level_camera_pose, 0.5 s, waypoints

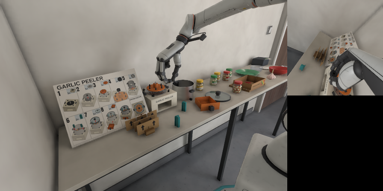R 116 250 721, -1 100 1, -97 0 -25, 20, tips 21 43 176, 34 85 178, 8 85 178, -14 58 81, -31 58 73. Base. Camera 463, -4 42 91, 100 8 0
R529563430499600501403500475020t500500500i500500500m500500500r500500500l500500500 B500500500

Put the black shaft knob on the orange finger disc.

R515563451500600501415500448006t501513497i499493498m500495498r500502499l501500500
